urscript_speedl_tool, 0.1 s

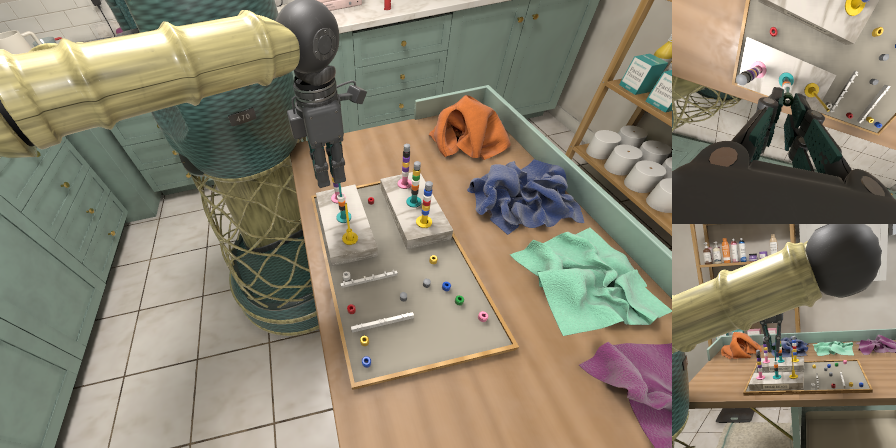R -56 396 478, 1 100 -1, 26 -1 -97, 13. Camera 1383, -8 75 66, 99 11 0

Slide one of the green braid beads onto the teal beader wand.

speedl(in_tool([-0.001, 0.007, 0.060, 0.00, 0.00, 0.00]), a=5)
rq_move(255)
